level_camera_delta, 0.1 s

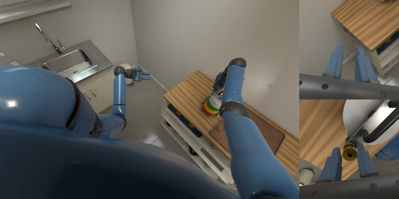R 490 641 468, 0 100 0, 0 0 -100, 31. L -8 615 564, 82 50 29, -3 53 -85, 26. Base. Camera 1754, 0 86 50, 100 0 0

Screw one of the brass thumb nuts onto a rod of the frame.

R500499500500445500500 L500500500 B500500500
